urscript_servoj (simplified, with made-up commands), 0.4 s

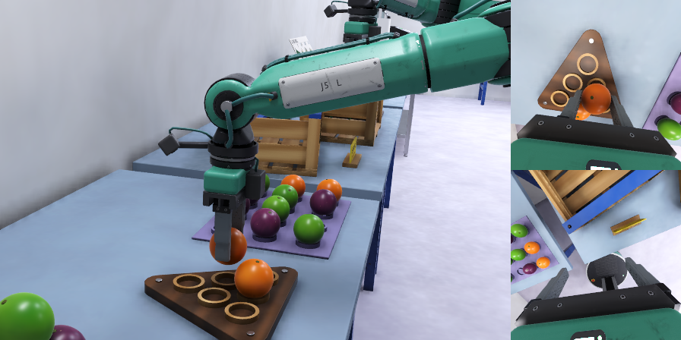R joints 93 10 -82 86 -87 98 -104, 576 52 265, 0 0 -100, 0 -100 0, 110. L joints 90 81 -107 63 98 -74 -5, 487 780 79, 0 0 -100, 25 -97 0, 53. Torso joints 683. Camera 70 1473 415, 46 -85 -27, -87 -49 4
right: servoj([1.6313, 0.1797, -1.4358, 1.5069, -1.5212, 1.7189, -1.8065])
right: rq_move(0)
left: servoj([1.5669, 1.4164, -1.8689, 1.1062, 1.7057, -1.2957, -0.0791])
left: rq_move(133)
set_torso([0.683])

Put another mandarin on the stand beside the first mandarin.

left: servoj([1.5566, 1.4131, -1.8710, 1.1037, 1.7098, -1.2831, -0.0793])
left: rq_move(139)
